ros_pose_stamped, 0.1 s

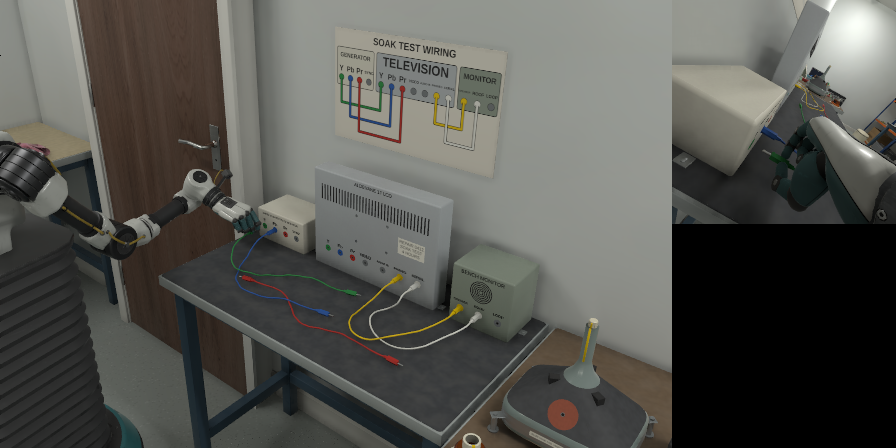R 590 -364 820, 19 -35 -92, -8 -94 34, 1, tips 19 34 106, 19 55 108, 7 46 62, -10 43 56, -22 41 51. Base. Camera -712 -1497 1703, 75 49 -44, 54 -84 0
pose: {position: {x: 0.5901, y: -0.3636, z: 0.8204}, orientation: {x: 0.978, y: -0.021, z: 0.103, w: 0.178}}
gripper: {position: 0.0011}
thumb: {thumb_x: 0.0190, thumb_y: 0.0341, thumb_z: 0.1064}
index: {index_x: 0.0187, index_y: 0.0548, index_z: 0.1080}
middle: {middle_x: 0.0065, middle_y: 0.0455, middle_z: 0.0621}
ring: {ring_x: -0.0098, ring_y: 0.0434, ring_z: 0.0558}
little: {little_x: -0.0217, little_y: 0.0414, little_z: 0.0506}
base: {forward: 0.0000, left: 0.0000, turn_left: 0.000}

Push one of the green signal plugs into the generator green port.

pose: {position: {x: 0.6044, y: -0.3653, z: 0.8205}, orientation: {x: 0.978, y: -0.020, z: 0.105, w: 0.177}}
gripper: {position: 0.0000}
thumb: {thumb_x: 0.0198, thumb_y: 0.0453, thumb_z: 0.1000}
index: {index_x: 0.0215, index_y: 0.0433, index_z: 0.0998}
middle: {middle_x: 0.0066, middle_y: 0.0455, middle_z: 0.0623}
ring: {ring_x: -0.0100, ring_y: 0.0435, ring_z: 0.0551}
little: {little_x: -0.0213, little_y: 0.0414, little_z: 0.0507}
base: {forward: -0.0001, left: 0.0000, turn_left: 0.000}
